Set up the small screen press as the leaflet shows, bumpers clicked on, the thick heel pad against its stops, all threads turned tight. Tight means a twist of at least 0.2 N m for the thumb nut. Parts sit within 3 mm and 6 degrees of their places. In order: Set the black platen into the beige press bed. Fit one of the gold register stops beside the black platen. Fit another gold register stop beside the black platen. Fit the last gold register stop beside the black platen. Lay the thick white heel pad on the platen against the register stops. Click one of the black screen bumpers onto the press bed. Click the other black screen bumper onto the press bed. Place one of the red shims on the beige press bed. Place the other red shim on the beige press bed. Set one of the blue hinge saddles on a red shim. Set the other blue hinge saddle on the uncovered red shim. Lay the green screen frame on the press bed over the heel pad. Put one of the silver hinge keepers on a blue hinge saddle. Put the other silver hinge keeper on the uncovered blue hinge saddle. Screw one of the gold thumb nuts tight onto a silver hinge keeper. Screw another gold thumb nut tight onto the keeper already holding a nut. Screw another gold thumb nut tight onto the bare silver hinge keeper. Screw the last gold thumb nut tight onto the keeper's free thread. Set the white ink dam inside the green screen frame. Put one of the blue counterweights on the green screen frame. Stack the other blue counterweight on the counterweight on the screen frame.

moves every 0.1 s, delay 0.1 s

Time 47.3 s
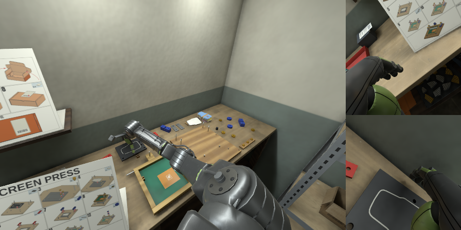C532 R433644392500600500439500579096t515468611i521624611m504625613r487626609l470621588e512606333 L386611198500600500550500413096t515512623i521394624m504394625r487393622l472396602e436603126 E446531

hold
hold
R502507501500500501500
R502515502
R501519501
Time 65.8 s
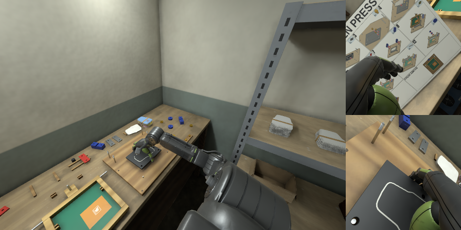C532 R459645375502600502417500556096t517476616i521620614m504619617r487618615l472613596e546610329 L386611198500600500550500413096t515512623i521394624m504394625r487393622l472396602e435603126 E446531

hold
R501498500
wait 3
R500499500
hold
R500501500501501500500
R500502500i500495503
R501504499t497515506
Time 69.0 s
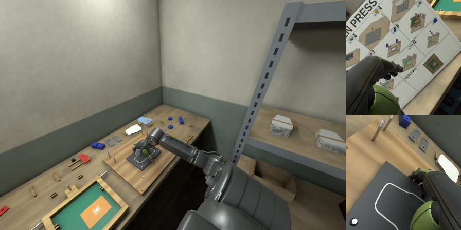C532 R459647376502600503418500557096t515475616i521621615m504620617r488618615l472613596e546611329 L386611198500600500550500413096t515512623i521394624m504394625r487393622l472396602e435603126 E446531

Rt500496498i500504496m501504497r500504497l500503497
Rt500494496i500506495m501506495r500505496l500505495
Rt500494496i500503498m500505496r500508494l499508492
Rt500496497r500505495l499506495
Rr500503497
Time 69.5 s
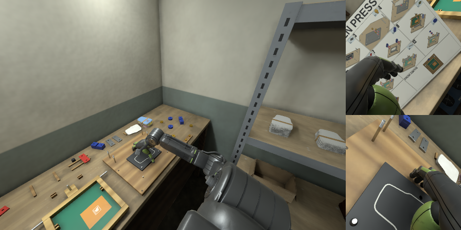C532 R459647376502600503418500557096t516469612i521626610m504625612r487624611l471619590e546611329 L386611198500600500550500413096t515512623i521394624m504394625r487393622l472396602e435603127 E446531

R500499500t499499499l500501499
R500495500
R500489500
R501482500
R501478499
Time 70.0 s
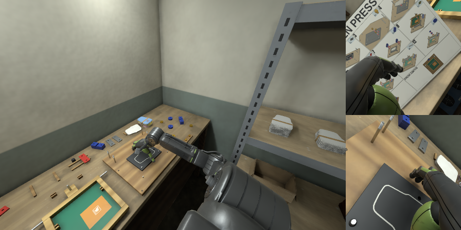C532 R459645376502600503418500557096t515467610i521626611m504626612r487627608l470622587e546611330 L386611198500600500550500413096t515512623i521394624m504394625r487393622l472396602e435603126 E446531

R500480499
R501485500
hold
R500497500
R500499500
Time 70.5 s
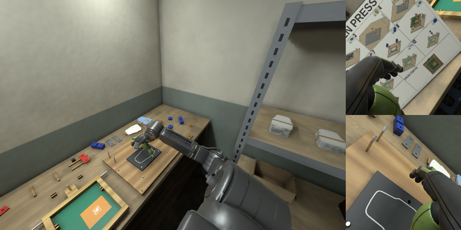C532 R459637376502600503418500557096t515467610i521626611m504626612r487627608l470622587e546608332 L386611198500600500550500413096t515512623i521394624m504394625r487393622l472396602e435603127 E446531

hold
hold
Rt500502502i499498503m500493503r500498501
Rt500508506i496491507m500464505r500480507l500493507
Rt501514510i495484511m501431486r500435499l503461519
Rt502517510i495483510m502433468r502422473l507427503
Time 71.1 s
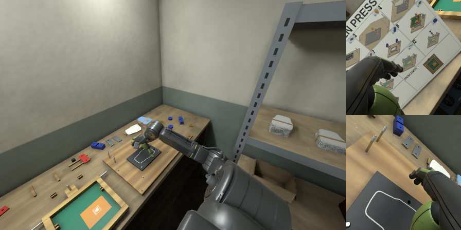C532 R459637376502600503418500557096t515470612i520623614m504613616r487621611l470621589e546608332 L386611198500600500550500413096t515512623i521394624m504394625r487393622l472396602e435603127 E446531

Rt501513507m501459463r503442455l508428469
Rt500508503l505459457
Rt499503501l501491472
Rm500498494l500500489
Rr500500495l501501495
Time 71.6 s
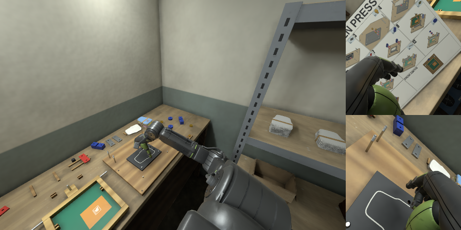C532 R459637376502600503418500557073t516488623i515606624m506545578r490540571l478538564e546608332 L386611198500600500550500413096t515512623i521394624m504394625r487393622l472396602e435603127 E446531

Rl501500497
Rt500508502i500492502
R504499501500502501500t500516501i500483500
R508499503500504501500t500516498i500484498
R511499505500505500500t500512494i500488491
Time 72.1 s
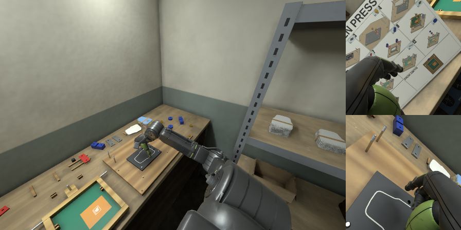C532 R459637376501600503419499558060t515495624i515596625m506544574r490540567l479539560e546608332 L386611198500600500550500413096t515512623i521394624m504394625r487393622l472396602e435603127 E446531

R513500506500506500500t500510488i501488483
R517500508500508500500t500510485i501489486
R521501509500510501500t501512488i501490492
R524501510500512501500t501512494i501490499
R525501511501513501500t501510498i501490500
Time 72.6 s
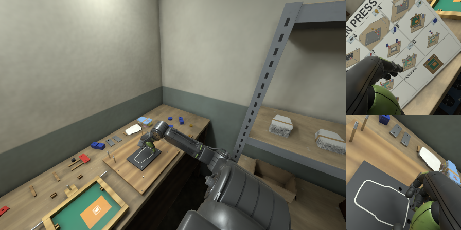C532 R467637380500600503427499568029t516516608i516575608m506543574r490540567l479539560e552608330 L386611198500600500550500413096t515512623i521394624m504394625r487393622l472396602e435603126 E446531

R527501512501513500500t501509499i501495500
R528502513500513500500t500500499i500499499
R528502513500514501500t500499499i501496498m500500499r500500498l500500499
R528502513501514501500t500499500i500498500m500500501r500500499l501500500
R527502512501514500500t500502501l500500501
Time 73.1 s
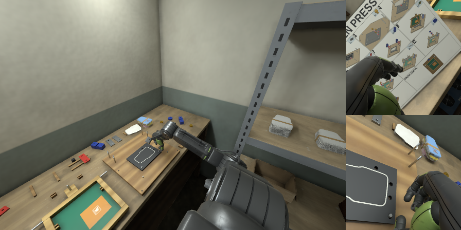C532 R481639386499600503446497584015t517525606i517566607m506543574r490540566l479539559e559608327 L386611198500600500550500413096t515512623i521394624m504394625r487393622l472396602e435603127 E446531

R527501512501514500500t501504501m500500501l500500501
R528501513501514500500t500503499i500496499m500500499l500500499
R528502513501514500500t500502500i500499500m500501500l500500499
R528502513500514500500i500501500
R527502512501514500500l500500501
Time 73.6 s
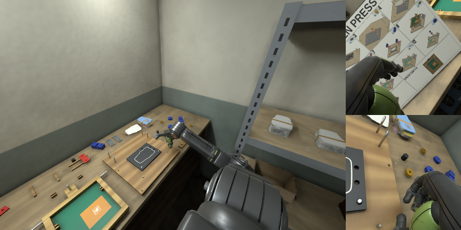C532 R496640393499600505469495595010t517529606i518564607m506543574r490540566l479539559e564609323 L386611198500600500550500413096t515512623i521394624m504394625r487393622l472396602e435603127 E446531

R526502512501514500500
R525502511501513500500
R524502511501512500500
R523502510501512500500i500499500
R518502509501510500500
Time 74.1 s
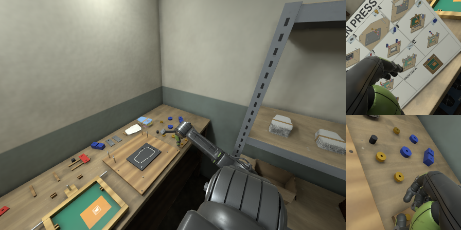C532 R510641400500600506494494600011t517529607i518566608m506544574r490540566l478539560e566610320 L386611198500600500550500413096t515512623i521394624m504394625r487393622l472396602e435603127 E446531

R512503506501507500500
R509503504500506500500
R508504503500505500500
R504502502
hold
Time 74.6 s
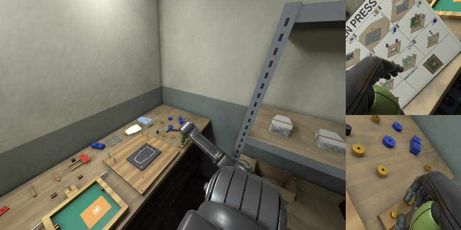C532 R517643403500600507508493599011t517529607i518565608m506544574r490540566l478539560e566611319 L386611198500600500550500413096t515512623i521394624m504394625r487393622l472396602e435603127 E446531

R500499500
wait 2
R500505499
R499512497500501500500
R499516497
R500515498
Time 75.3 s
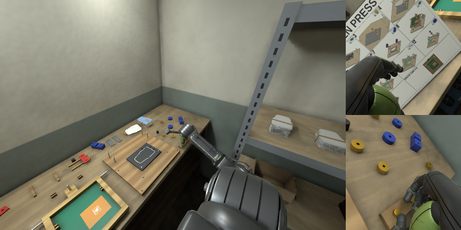C532 R517647403500600507509493599011t517529607i518565608m506544574r490540566l478539560e565612318 L386611198500600500550500413096t515512623i521394624m504394625r487393622l472396602e435603127 E446531

R500510499500500499500
hold
hold
R500499500t500505500i500495500
hold
Ri500495500
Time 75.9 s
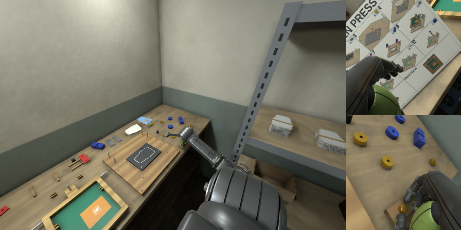C532 R517651403501600507509493599009t517530607i518564608m506544574r490540566l478539560e565613317 L386611198500600500550500413096t515512623i521394624m504394625r487393622l472396602e435603127 E446531

Ri500495500
Rt500501500
Rt500498499i500499499
Rt501501498i501498498m500500499r500500499l501500499
Rt501504497i501495497m500500497r500500497l501500497
